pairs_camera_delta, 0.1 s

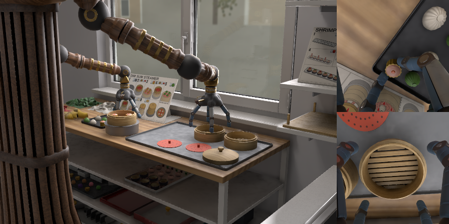R 227 66 2116, 0 97 24, 2 -24 97, 186, tips 0 -103 179, 103 0 179, 0 103 179, -103 0 179. L -271 21 2501, 3 98 21, -77 16 -62, 34, tips 0 26 179, 146 0 158, 0 -27 179, -146 0 157. Base. Camera 670, 0 -97 -25

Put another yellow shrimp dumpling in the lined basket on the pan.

R: grip=-1 thumb thumb_x=+0 thumb_y=+0 thumb_z=+0 index index_x=+0 index_y=+0 index_z=+1 middle middle_x=+0 middle_y=+0 middle_z=+0 ring ring_x=+0 ring_y=+0 ring_z=+0 | L: position x=+0 y=+0 z=+0 grip=-16 thumb thumb_x=+0 thumb_y=-3 thumb_z=+0 index index_x=-2 index_y=+0 index_z=+2 middle middle_x=+0 middle_y=+4 middle_z=-2 ring ring_x=+3 ring_y=+0 ring_z=+2 | base forward=+0 left=+0 turn_left=+0.0
